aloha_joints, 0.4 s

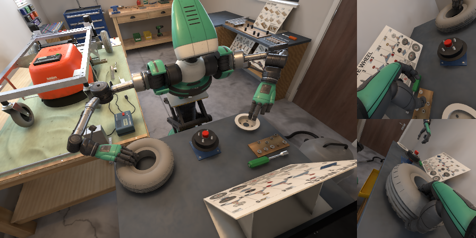R joints 114 95 -101 79 147 -85 -90, 439 -473 44, 12 32 -94, 33 88 34, 78, tips 16 5 125, 20 105 125, 4 92 126, -12 95 122, -27 95 107. L joints 127 55 -89 106 105 -67 5, 526 113 185, 1 -1 -100, -65 76 -1, 44, tips 16 -17 124, 23 -76 125, 6 -76 125, -10 -40 66, -22 -39 59. Torso joints 147. Base. Camera 939 -349 690, -70 20 -69, 34 94 -7
[2.220, 0.956, -1.552, 1.857, 1.838, -1.172, 0.080, 0.46, 0.016, -0.017, 0.124, 0.023, -0.076, 0.125, 0.006, -0.076, 0.125, -0.010, -0.040, 0.066, -0.022, -0.039, 0.059, 1.985, 1.656, -1.771, 1.377, 2.560, -1.476, -1.564, 0.82, 0.016, 0.005, 0.125, 0.020, 0.105, 0.125, 0.004, 0.092, 0.126, -0.012, 0.095, 0.122, -0.027, 0.095, 0.107, 0.147, 0.000, 0.000, 0.000]

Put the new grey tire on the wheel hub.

[2.222, 0.961, -1.550, 1.862, 1.839, -1.173, 0.081, 0.46, 0.015, -0.016, 0.125, 0.024, -0.076, 0.125, 0.006, -0.076, 0.125, -0.010, -0.040, 0.066, -0.021, -0.039, 0.059, 1.997, 1.663, -1.740, 1.387, 2.547, -1.495, -1.529, 0.65, 0.017, 0.044, 0.118, 0.021, 0.084, 0.129, 0.004, 0.082, 0.125, -0.012, 0.090, 0.122, -0.028, 0.095, 0.107, 0.147, 0.000, 0.000, -0.001]
